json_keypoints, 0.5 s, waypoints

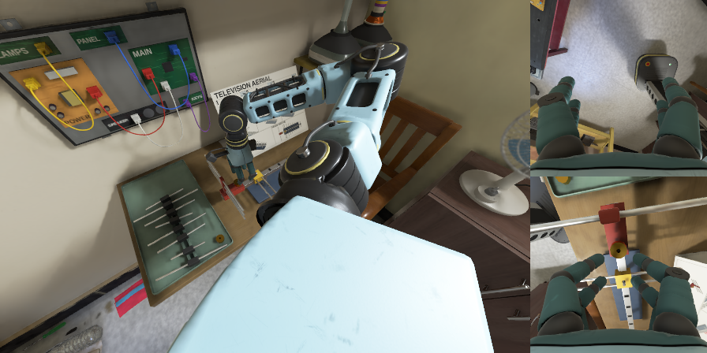R 307 -390 939, 0 0 -100, 78 -63 0, 36, tips 19 -26 131, 19 26 131, -19 26 131, -19 -26 131. L 304 439 1112, 0 0 -100, 0 -100 0, 112, tips 19 66 131, 19 -66 131, -19 -66 131, -19 66 131. Base. Head -66 52. Camera 82 -69 1416, 25 -56 -79, -91 -41 0
{"right": {"points": [306.6, -390.1, 1059.1, 285.0, -372.1, 939.1, 328.9, -407.4, 939.1], "thumb": [18.6, -26.1, 130.6], "index": [18.6, 26.4, 130.8], "middle": [-18.6, 25.9, 131.1], "ring": [-18.6, -26.0, 130.8]}, "left": {"points": [304.4, 439.6, 1231.9, 304.2, 373.6, 1111.9, 304.3, 505.3, 1111.8], "thumb": [18.6, 66.0, 131.1], "index": [18.6, -66.1, 131.0], "middle": [-18.6, -66.1, 131.0], "ring": [-18.6, 66.1, 131.1]}, "base": [0.0, 0.0, 0.000], "head": [-1.153, 0.907]}

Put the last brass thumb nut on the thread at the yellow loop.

{"right": {"points": [307.5, -365.4, 1117.4, 288.7, -356.1, 997.4, 326.8, -373.9, 997.4], "thumb": [18.7, -19.5, 130.6], "index": [18.6, 18.7, 130.7], "middle": [-18.6, 18.1, 131.1], "ring": [-18.6, -18.2, 130.7]}, "left": {"points": [304.7, 439.6, 1231.8, 304.3, 373.6, 1111.9, 304.5, 505.3, 1111.8]}}
